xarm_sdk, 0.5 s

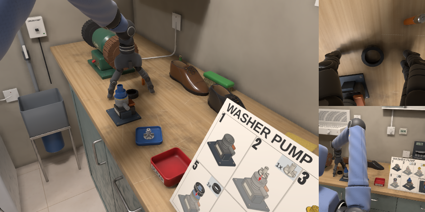R 745 206 27, 0 0 -100, 98 -22 0, 152, tips 0 -91 177, 15 89 178, -15 90 178. Base. Camera 385 -710 559, 40 74 -53, 87 -49 -2
arm.set_servo_cartesian([745.0, 205.8, 26.8, -180.0, 0.1, 77.4])
arm.set_gripper_position(850)
arm.move_thumb(0.0, -90.7, 177.3)
arm.move_index(15.2, 89.4, 178.3)
arm.move_middle(-15.2, 90.1, 178.3)
base.move(0.0, 0.0, 0.0)

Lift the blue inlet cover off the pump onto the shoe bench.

arm.set_servo_cartesian([745.8, 205.9, 105.1, -180.0, 0.1, 77.4])
arm.set_gripper_position(661)
arm.move_thumb(0.0, -72.9, 176.7)
arm.move_index(15.2, 65.9, 178.2)
arm.move_middle(-15.2, 66.0, 178.2)
